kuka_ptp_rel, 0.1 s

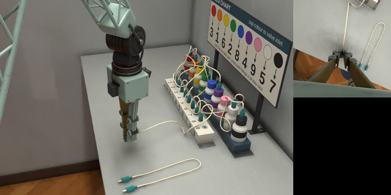R joints 45 25 123 1 32 -154, 453 -426 926, 0 0 -100, -95 -32 0, 14. Torso joints 37. Base. Camera -421 -276 1630, 82 -20 -54, -24 -97 -1

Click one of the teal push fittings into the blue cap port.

PTP_REL {A1 -0.73, A2 -1.16, A3 0.45, A4 -5.59, A5 -2.34, A6 6.42}
GRIP(0.5)
